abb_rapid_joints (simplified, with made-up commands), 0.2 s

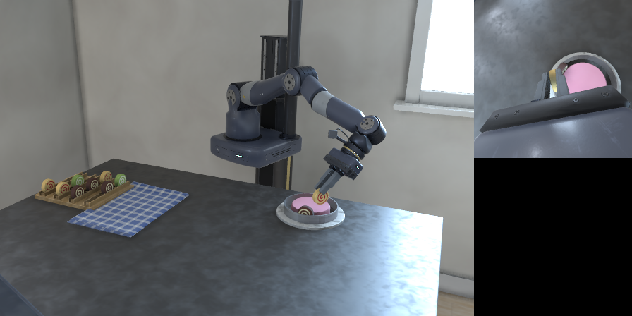R joints -75 77 25 136 -89 104, 376 583 859, 64 -30 -71, -41 -91 2, 14. Torso joints 448. Base. Camera 1459 1218 1376, -71 -63 -33, -67 74 1
MoveAbsJ [-75.0,76.8,24.6,136.2,-89.0,104.0], v10, fine, tool0;
g_MoveTo 14.2;
Set_torso [447.9];
Set_base [0.0,0.0,0.0];

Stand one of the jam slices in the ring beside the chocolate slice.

MoveAbsJ [-75.5,79.2,20.1,137.0,-90.6,104.5], v100, fine, tool0;
g_MoveTo 13.8;
